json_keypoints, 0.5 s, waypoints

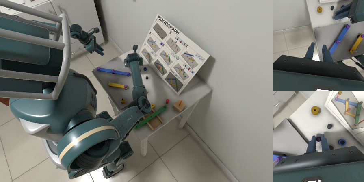R 491 217 26, 26 42 -87, 87 -50 1, 17. L 348 366 115, 45 -20 -87, -41 -91 0, 27. Base. Camera 119 -406 928, 26 43 -87, 82 -57 -4
{"right": {"points": [460.3, 166.2, 129.8, 475.3, 226.4, 25.4, 507.4, 208.0, 25.9]}, "left": {"points": [294.2, 390.3, 219.6, 338.7, 344.8, 115.2, 358.2, 387.5, 115.4]}, "base": [0.0, 0.0, 0.000]}

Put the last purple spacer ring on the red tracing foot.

{"right": {"points": [393.5, 147.7, 179.4, 410.0, 207.0, 75.0, 439.0, 190.3, 75.5]}, "left": {"points": [294.2, 390.5, 219.8, 338.7, 345.0, 115.4, 358.1, 387.7, 115.6]}, "base": [0.1, 0.2, 0.000]}
